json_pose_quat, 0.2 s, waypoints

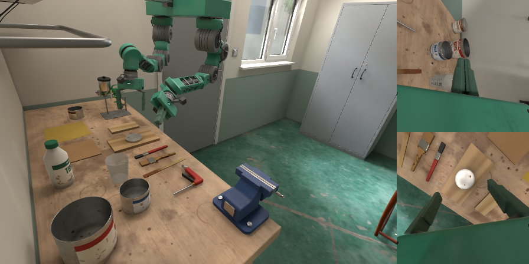R 453 215 192, 15 17 -97, 76 -64 0, 104. L 482 519 230, 68 67 -31, 56 -19 81, 0. Base. Camera 810 1117 564, -59 -66 -47, -77 64 6
{"right": {"position": [0.453, 0.215, 0.192], "rotation": [0.047, -0.901, -0.419, -0.104], "gripper": 0.104}, "left": {"position": [0.482, 0.519, 0.230], "rotation": [0.069, 0.506, 0.631, 0.583], "gripper": 0.000}, "base": [0.000, 0.000, 0.000]}

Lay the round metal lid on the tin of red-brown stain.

{"right": {"position": [0.452, 0.216, 0.180], "rotation": [0.047, -0.901, -0.418, -0.104]}}
